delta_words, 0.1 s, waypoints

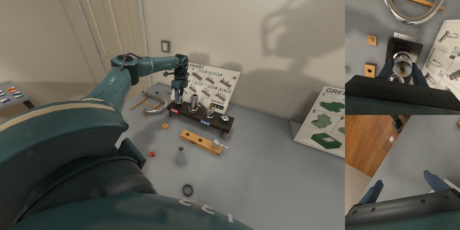R 494 139 -47, 0 100 1, -31 -1 95, 110. L 41 386 630, 0 100 1, 53 0 85, 47. Base. Head 47 40. Camera 532, 0 64 76, 100 0 0

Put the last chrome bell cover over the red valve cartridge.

R left 1 L down 19 tipaway 0 close 8 B499500500 E499500
